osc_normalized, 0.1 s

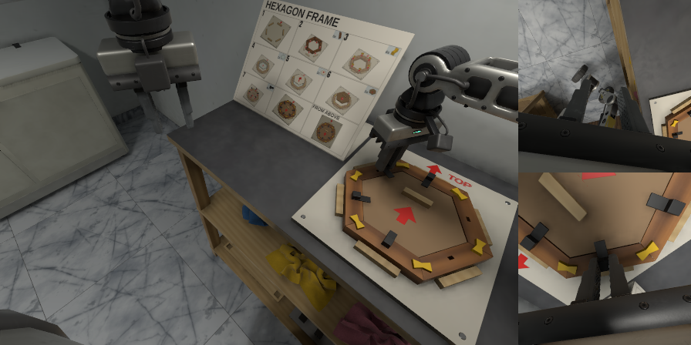R 540 -158 64, 0 0 -100, -50 87 0, 13. L 390 230 211, 0 0 -100, 50 -87 0, 38. Base. Camera 116 19 444, 65 16 -75, 25 -97 0

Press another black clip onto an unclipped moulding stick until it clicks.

[0.012, 0.010, 0.000, 0.000, 0.000, 0.000, 1.00, 0.000, 0.000, 0.000, 0.000, 0.000, 0.000, 0.31, 0.000, 0.000, 0.000]
